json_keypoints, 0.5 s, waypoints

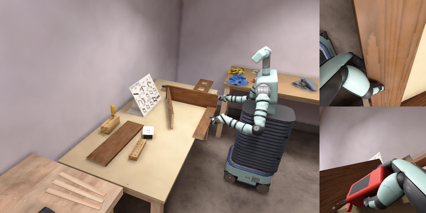R 493 -198 746, 6 100 3, 90 -7 42, 36, tips 3 16 103, 18 64 106, 5 66 106. L 451 229 730, 64 -77 -2, 3 0 100, 12, tips 14 -24 104, 18 -48 105, 6 -49 104. Base. Camera 228 2052 1787, 33 -82 -47, -92 -39 4
{"right": {"points": [485.9, -317.2, 741.9, 467.7, -195.6, 733.9, 518.5, -199.4, 757.6], "thumb": [3.2, 16.3, 103.3], "index": [18.5, 63.9, 106.1], "middle": [4.9, 66.1, 106.0]}, "left": {"points": [374.2, 321.4, 731.7, 451.5, 229.3, 745.9, 450.5, 229.2, 713.7], "thumb": [14.1, -23.9, 104.0], "index": [17.8, -48.4, 104.7], "middle": [6.4, -49.1, 104.3]}, "base": [0.0, 0.0, 0.000]}

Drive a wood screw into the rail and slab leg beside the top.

{"right": {"points": [485.8, -317.2, 741.9, 474.9, -196.1, 737.1, 512.1, -199.0, 754.5], "thumb": [6.6, 40.3, 96.7], "index": [18.4, 60.1, 105.7], "middle": [3.9, 52.6, 103.0]}, "left": {"points": [386.1, 319.1, 731.5, 463.1, 226.8, 739.2, 462.4, 226.7, 719.2], "thumb": [19.7, -67.1, 77.9], "index": [16.1, -22.3, 89.4], "middle": [4.3, -36.1, 97.3]}, "base": [0.0, 0.1, 0.000]}
